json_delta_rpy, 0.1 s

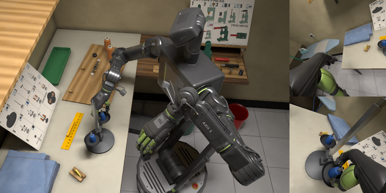R 409 -154 154, -2 5 -100, 97 25 0, 36, tips 15 22 124, 24 73 126, 6 73 126, -10 40 66, -22 40 58. L 342 258 447, 0 -1 -100, -100 0 0, 96, tips 15 12 123, 21 -106 124, 4 -106 125, -13 -107 122, -28 -104 102. Base. Camera 633 724 1311, -31 -58 -75, -89 45 2

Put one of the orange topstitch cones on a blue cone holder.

{"right": {"position": {"x": 0.0, "y": 0.2, "z": 6.0}}}
